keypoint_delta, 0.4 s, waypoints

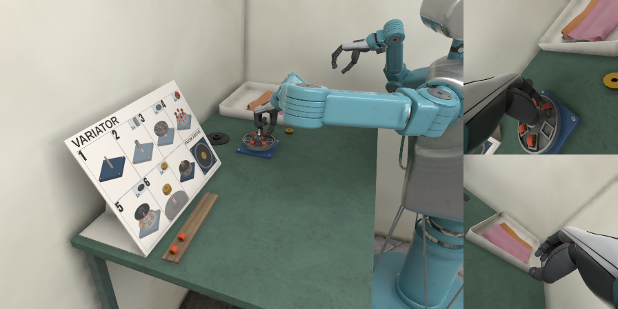R 429 361 1303, -29 94 19, -79 -35 51, 24, tips 15 27 124, 21 66 125, 4 66 125. L 114 518 1042, 0 100 0, 79 0 -61, 4, tips 17 -32 125, 16 -58 126, 7 -45 62. Base. Camera 565, 0 50 86, 100 0 0

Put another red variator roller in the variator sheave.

R500500500t500500500m500499500 L500500500505500496495500504t500505500i499494500m500500502
